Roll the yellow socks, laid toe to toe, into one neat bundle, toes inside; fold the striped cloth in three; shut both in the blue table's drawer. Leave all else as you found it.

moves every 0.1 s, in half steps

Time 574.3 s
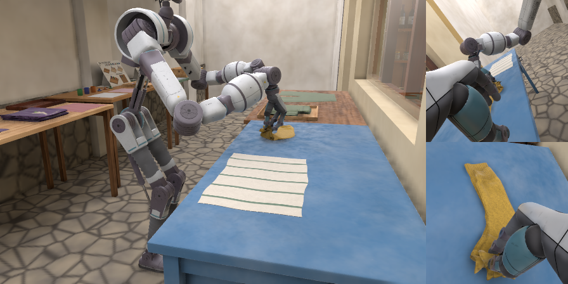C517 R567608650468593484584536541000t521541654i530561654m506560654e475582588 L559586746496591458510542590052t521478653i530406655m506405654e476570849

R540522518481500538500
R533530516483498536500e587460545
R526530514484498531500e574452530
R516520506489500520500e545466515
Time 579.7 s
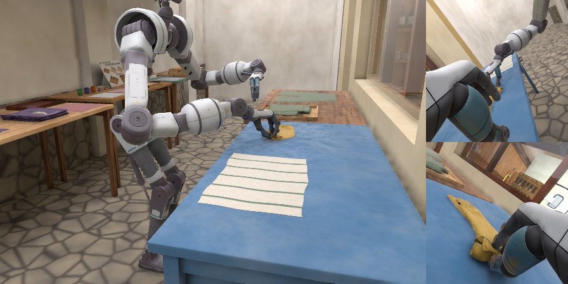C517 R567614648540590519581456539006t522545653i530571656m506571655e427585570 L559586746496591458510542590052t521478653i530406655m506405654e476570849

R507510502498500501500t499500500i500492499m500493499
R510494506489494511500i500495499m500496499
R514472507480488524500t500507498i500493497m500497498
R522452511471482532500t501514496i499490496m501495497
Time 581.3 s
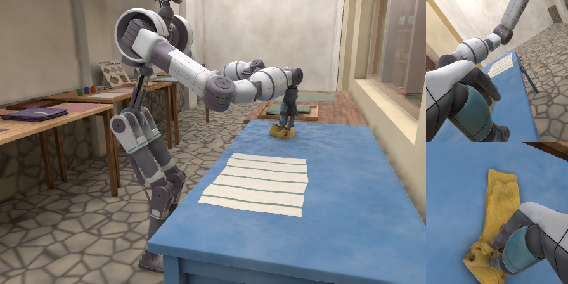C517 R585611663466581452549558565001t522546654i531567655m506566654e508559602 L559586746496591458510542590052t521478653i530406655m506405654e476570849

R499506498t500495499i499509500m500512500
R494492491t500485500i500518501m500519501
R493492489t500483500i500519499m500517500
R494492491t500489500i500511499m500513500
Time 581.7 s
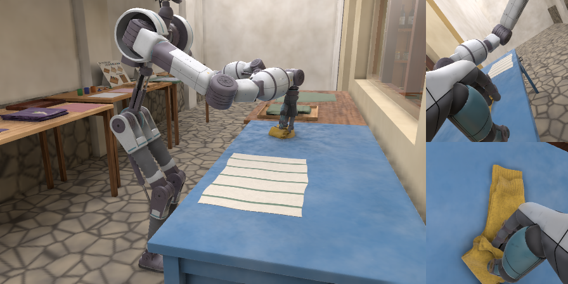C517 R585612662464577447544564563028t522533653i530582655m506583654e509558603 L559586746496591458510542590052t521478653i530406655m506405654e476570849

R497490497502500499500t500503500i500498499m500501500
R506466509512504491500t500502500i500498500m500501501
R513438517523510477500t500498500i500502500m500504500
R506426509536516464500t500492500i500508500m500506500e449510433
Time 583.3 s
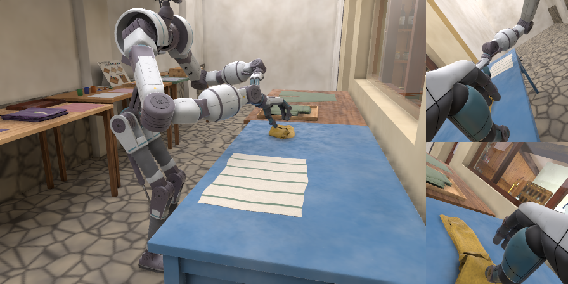C517 R580601657538590523576456547045t521526653i530591654m506591654e449570562 L559586746496591458510542590052t521478653i530406655m506405654e476570849

hold
R497506497
R489518489500502500500
R480536480500504500500
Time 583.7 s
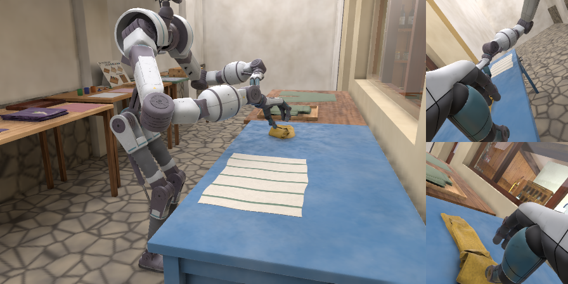C517 R579603656538590523577456547045t521526653i530591654m506591654e448570562 L559586746496591458510542590052t521478653i530406655m506405654e476570849

R481546482500504500500
R488548487500504500500t500503500i500499500m500498500
R497544495500504500500t500506500i500496500m500495500
R502536499
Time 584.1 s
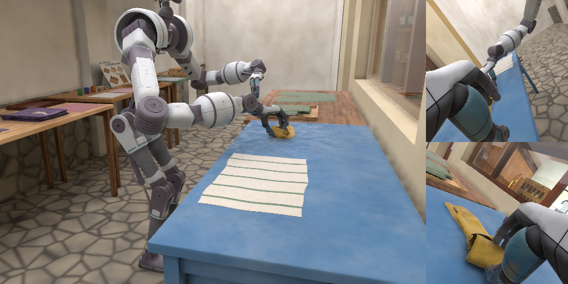C517 R576612653538590522578456545040t522528653i530589654m506588654e443573563 L559586746496591458510542590052t521478653i530406655m506405654e476570849

R503522503t500505500i500496500m500495500
R502510501t500503500i500496500m500495500
R505510503t500502500i500496500m500495500
Rt500502500i500496500m500495500
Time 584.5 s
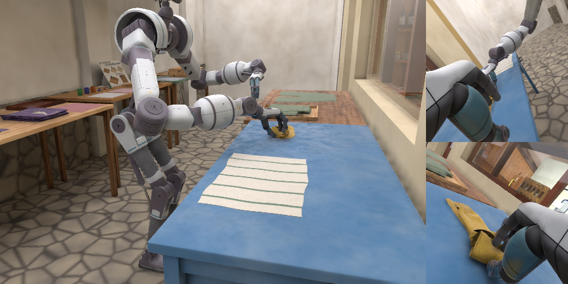C517 R577614653538590522578456544027t522536653i530584654m506582654e443575564 L559586746496591458510542590052t521478653i530406655m506405654e476570849

R507508502i500496500m500495500
R507508502t500501501i500496500m500495500
R507510502t500501501i500496500m500495500
R505510503t500501501i500496500m500495500
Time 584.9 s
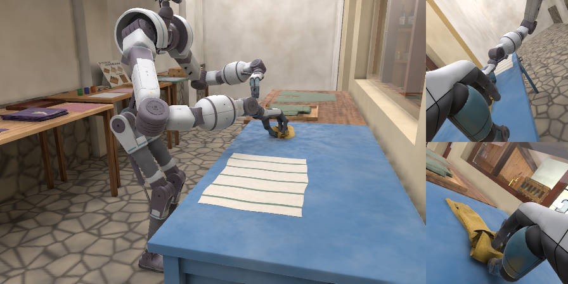C517 R578614654538590522578456544017t522540653i530579654m506576654e444575564 L559586746496591458510542590052t521478653i530406655m506405654e476570849

R505510503t499502501i500496500m500495500
R507510502t499502501i500496500m500495500
R507512502t499502501i500496500m500495500
R507504504497498503500t499503500i500495500m500494500
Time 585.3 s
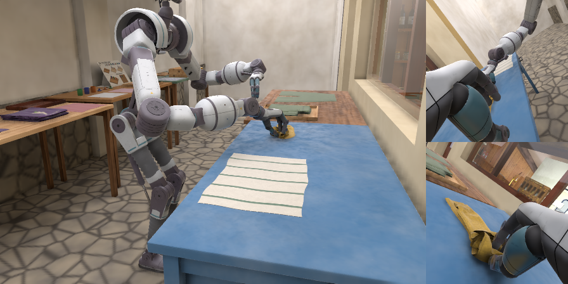C517 R578615654538590522578456544008t522545653i530575655m506571655e444576565 L559586746496591458510542590052t521478653i530406655m506405654e476570849

R510484508483488513500t499503500i500495500m500494499e543482499
R514462513470476520500t500504500i500494500m500493499e581456493
R516442521462468527500t500500499i500493500m500493499e610432493
R515442527460466529500t500500499i500492499m500494499
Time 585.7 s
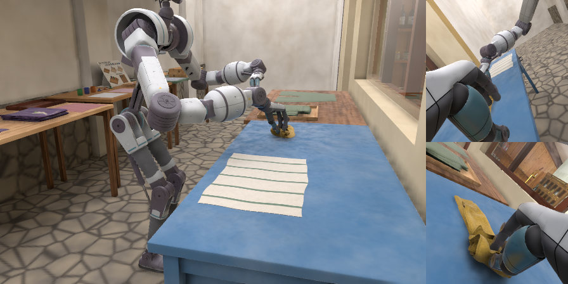C517 R580611655528595513576470558003t522545654i530571656m506565655e458568564 L559586746496591458510542590052t521478653i530406655m506405654e476570849

R518444537458466530500i500491498
R523458546459466532500t500504499i500496498m500499499
R528472557459464532500t500510498i500494498m500498499
R531490560459464532500t501516496i499492497m501496498
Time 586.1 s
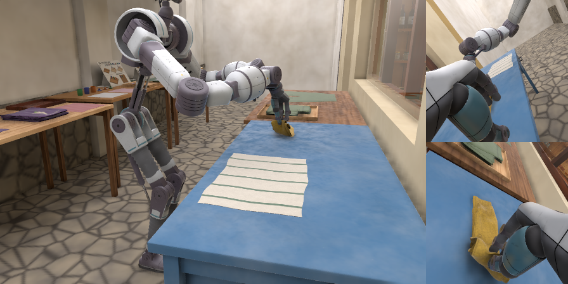C517 R583601663506599486560508580001t522543654i530566655m505562655e484556572 L559586746496591458510542590052t521478653i530406655m506405654e476570849

R531510560456466530500t501517495i499490496m501495497
R528524557456466528500t501517495i499489496m501494497
R524538550458466528500
R522546542460468527500
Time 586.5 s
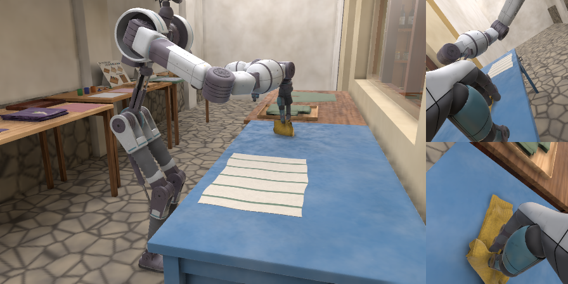C517 R588606673494590457534542584000t522544654i530566655m506561654e508548593 L559586746495591458510542590052t521478653i530406655m506405654e476570849

R518550535462468527500e577474610
R511544526467472523500t500516495i500490496m500496498e565466595
R505522511479484514500t500507497i500499498m499505500
R501500496t499494499i500515501m499518501
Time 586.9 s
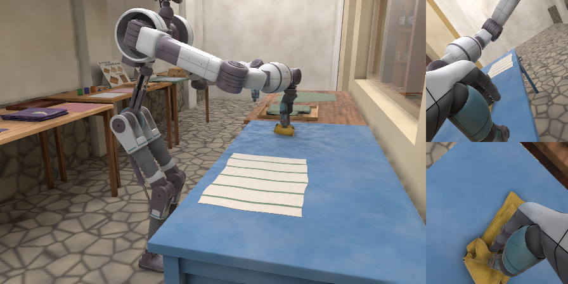C517 R591613677490577437511564576000t523544654i530566655m506563654e521543611 L559586746496591458510542590052t521478653i530406655m506405654e476570849

R497494488t499486500i500516500m500524502
R498492486t499484500i500518499m500518500
R499492490t499491500i500509499m501510499
R499484498506502498500t500503500i500498500m500499499
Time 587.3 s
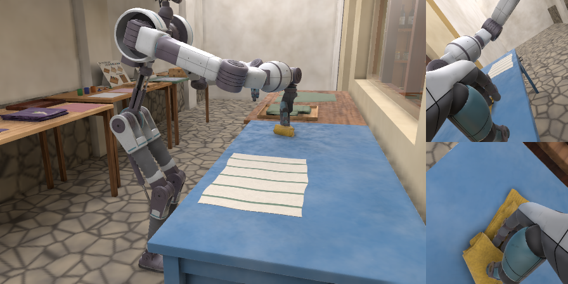C517 R591612675490577436511564576033t522531653i530584654m506584655e520542609 L559586746496591458510542590052t521478653i530406655m506405654e476570849

R502458514517506493500t500502500i500498500m500499500
R503432520532512487500t500498500i500502500m500502500
R500424506551518480500t500493500i500508500m500507500
R493434483562522477500i500506500e419532389
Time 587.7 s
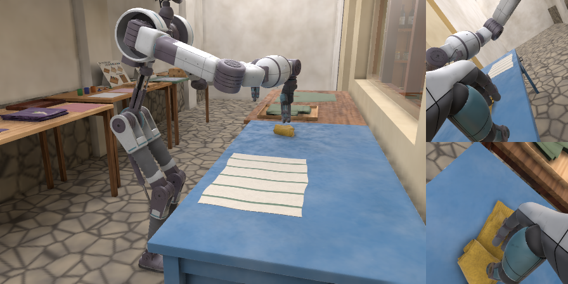C517 R591601679493588454521546586037t521529653i530587654m506587654e515543600 L559586746496591458510542590052t521478653i530406655m506405654e476570849

R489446459570524475500t500496500e392546376
R488462447569524473500
R484494440569524473500
R483522444570524475500
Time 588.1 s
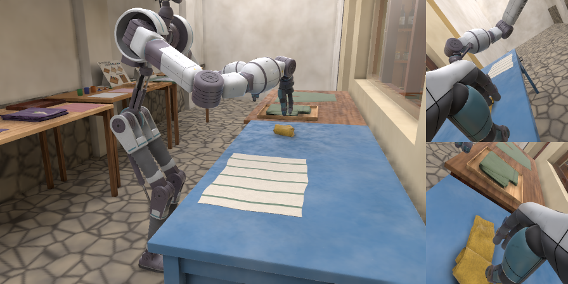C517 R589593672507600499540498592044t521526653i530590654m506590654e492554577 L559586746496591458510542590052t521478653i530406655m506405654e476570849

R486546456568524476500e355586446
R490554470562522477500e374580472
R495540481539514483500
R498522492
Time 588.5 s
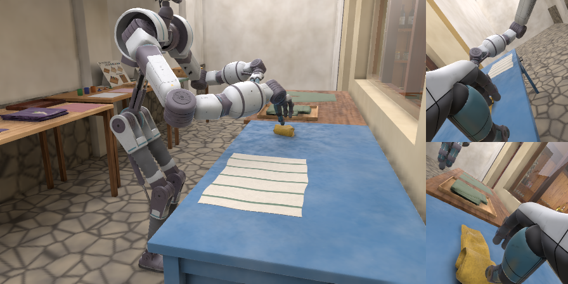C517 R588600667522591535549459577044t521526653i530590654m506590654e468569570 L559586746496591458510542590052t521478653i530406655m506405654e476570849

R504502499503502497500
R501506502
hold
R496510493
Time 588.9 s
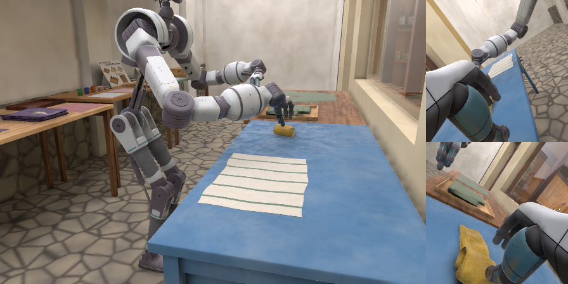C517 R588601667524590537549456575044t521526653i530590654m506590654e467570570 L559586746496591458510542590052t521478653i530406655m506405654e476570849

R490526480500504500500
R487544474498506501500
R488550478498508501500
R495548489500506500500t500504500i500497500m500497500
